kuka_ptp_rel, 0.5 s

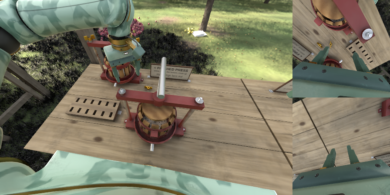R joints 103 79 -81 98 -135 132 -24, 420 -476 1096, 0 0 -100, 8 100 0, 36. L joints 108 36 -89 108 140 -116 -32, 438 133 1088, -1 0 -100, -60 80 0, 76. Torso joints 339. Base. Head 9 54. Camera 139 11 1365, 58 9 -81, 15 -99 0

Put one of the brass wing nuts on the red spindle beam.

R: PTP_REL {A1 -0.02, A2 -0.03, A3 -0.01, A4 -0.07, A5 0.01, A6 -0.03, A7 -0.01}
L: PTP_REL {A1 -7.73, A2 -6.37, A3 -10.28, A4 -16.01, A5 -16.24, A6 16.38, A7 36.05}
L: GRIP(78.9)
